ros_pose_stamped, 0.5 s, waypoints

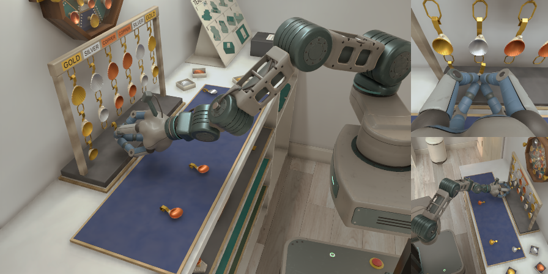R 720 55 84, 93 -11 -35, -33 -69 -65, 12, tips 0 -16 156, 15 0 156, 0 16 156, -14 0 156. Base. Camera 287 772 631, 22 -79 -57, -97 -26 -2
pose: {position: {x: 0.7199, y: 0.0545, z: 0.0836}, orientation: {x: -0.744, y: 0.351, z: -0.539, w: 0.182}}
gripper: {position: 0.0123}
thumb: {thumb_x: 0.0000, thumb_y: -0.0155, thumb_z: 0.1565}
index: {index_x: 0.0146, index_y: 0.0000, index_z: 0.1557}
middle: {middle_x: 0.0000, middle_y: 0.0158, middle_z: 0.1561}
ring: {ring_x: -0.0136, ring_y: 0.0000, ring_z: 0.1561}
base: {forward: 0.0000, left: 0.0000, turn_left: 0.000}

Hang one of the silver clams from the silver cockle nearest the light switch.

pose: {position: {x: 0.7227, y: 0.0540, z: 0.0810}, orientation: {x: -0.739, y: 0.357, z: -0.539, w: 0.189}}
gripper: {position: 0.0000}
thumb: {thumb_x: 0.0000, thumb_y: -0.0110, thumb_z: 0.1545}
index: {index_x: 0.0106, index_y: 0.0000, index_z: 0.1537}
middle: {middle_x: 0.0000, middle_y: 0.0108, middle_z: 0.1531}
ring: {ring_x: -0.0086, ring_y: 0.0000, ring_z: 0.1531}
